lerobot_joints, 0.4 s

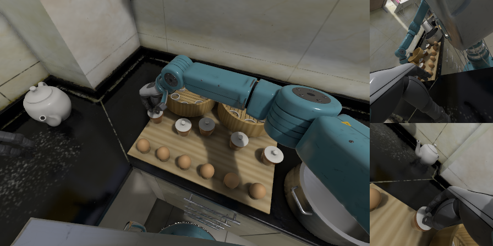R joints 80 -7 -87 58 72 -48 0, 526 165 72, 0 0 -100, 42 91 0, 11, tips 15 32 125, 22 57 126, 4 59 125. L joints -32 54 68 127 113 -103 -52, 241 412 211, 1 0 -100, -37 93 0, 96, tips 15 12 123, 21 -106 124, 4 -106 125. Torso joints 289. Base. Head 6 54. Camera 148 8 534, 58 6 -81, 11 -99 0
{"right_j1.pos": 80.4, "right_j2.pos": -7.0, "right_j3.pos": -86.7, "right_j4.pos": 57.7, "right_j5.pos": 72.1, "right_j6.pos": -48.1, "right_j7.pos": -0.1, "right_grip.pos": 11, "right_thumb_x.pos": 15.4, "right_thumb_y.pos": 32.0, "right_thumb_z.pos": 125.0, "right_index_x.pos": 21.8, "right_index_y.pos": 57.1, "right_index_z.pos": 125.6, "right_middle_x.pos": 4.3, "right_middle_y.pos": 58.9, "right_middle_z.pos": 125.3, "left_j1.pos": -31.7, "left_j2.pos": 53.6, "left_j3.pos": 68.1, "left_j4.pos": 126.9, "left_j5.pos": 113.1, "left_j6.pos": -102.7, "left_j7.pos": -52.0, "left_grip.pos": 100, "left_thumb_x.pos": 15.1, "left_thumb_y.pos": 12.0, "left_thumb_z.pos": 123.1, "left_index_x.pos": 21.2, "left_index_y.pos": -105.6, "left_index_z.pos": 124.2, "left_middle_x.pos": 4.1, "left_middle_y.pos": -106.2, "left_middle_z.pos": 125.3, "t1.pos": 288.7, "forward.pos": 0.0, "left.pos": 0.0, "turn_left.pos": 0.0, "pan.pos": 6.4, "tilt.pos": 54.3}

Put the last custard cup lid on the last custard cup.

{"right_j1.pos": 80.4, "right_j2.pos": -7.0, "right_j3.pos": -86.8, "right_j4.pos": 57.7, "right_j5.pos": 72.1, "right_j6.pos": -48.2, "right_j7.pos": -0.1, "right_grip.pos": 25, "right_thumb_x.pos": 15.4, "right_thumb_y.pos": 28.0, "right_thumb_z.pos": 124.5, "right_index_x.pos": 21.2, "right_index_y.pos": 66.8, "right_index_z.pos": 124.4, "right_middle_x.pos": 4.3, "right_middle_y.pos": 66.9, "right_middle_z.pos": 125.1, "left_j1.pos": -31.7, "left_j2.pos": 53.6, "left_j3.pos": 68.1, "left_j4.pos": 126.8, "left_j5.pos": 113.1, "left_j6.pos": -102.7, "left_j7.pos": -52.0, "left_grip.pos": 100, "left_thumb_x.pos": 15.1, "left_thumb_y.pos": 12.0, "left_thumb_z.pos": 123.1, "left_index_x.pos": 21.2, "left_index_y.pos": -105.6, "left_index_z.pos": 124.2, "left_middle_x.pos": 4.1, "left_middle_y.pos": -106.2, "left_middle_z.pos": 125.3, "t1.pos": 288.6, "forward.pos": -0.2, "left.pos": -0.2, "turn_left.pos": 0.0, "pan.pos": 6.4, "tilt.pos": 54.3}
